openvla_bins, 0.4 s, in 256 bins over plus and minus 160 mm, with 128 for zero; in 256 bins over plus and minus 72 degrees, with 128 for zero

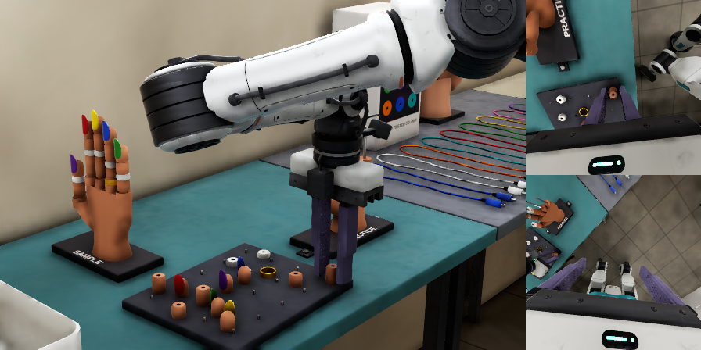R 441 -182 1166, 0 95 33, 100 3 -8, 128. L 100 136 1206, 0 95 32, 74 22 -64, 30. Camera 553, 0 -95 -32

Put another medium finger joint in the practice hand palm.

128 128 128 128 128 128 255 128 128 128 128 128 128 0
